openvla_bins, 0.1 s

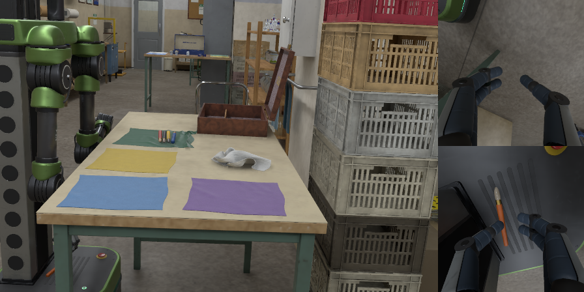R -650 441 2018, -2 97 24, 97 8 -24, 23, tips 0 -21 145, 12 19 146, -12 20 147. L -595 83 2492, 7 97 21, -51 -15 85, 30, tips 0 24 146, 12 -23 147, -12 -23 147. Base. Camera 1286, 5 -97 -25

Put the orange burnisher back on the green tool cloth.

126 131 128 128 128 128 48 128 128 128 128 128 128 128 128 128 128 128 128 128 128 128 61 128 128 128 128 128 128 128 128 128 128 128 128
